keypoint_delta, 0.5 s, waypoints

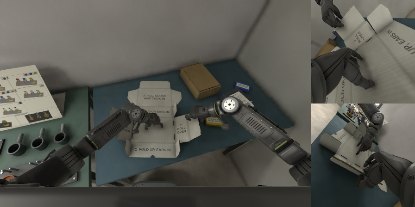R 186 620 312, -14 99 3, -97 -14 19, 14, tips 14 20 89, 15 57 89, 5 36 60, -8 34 53, -18 33 48. L -8 691 309, 0 100 0, -99 0 -15, 48, tips 13 2 104, 13 -81 104, 5 -36 63, -8 -34 55, -18 -33 50. Base. Head 0 56. Camera 704, 0 83 56, 100 0 0

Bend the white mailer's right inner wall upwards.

R414456503503501498495500500t500499500i500499502m500500502r500500503l500500502 L500511500512499501483501497t499493501i500500501m500499499r500500500l500500499 B500500500
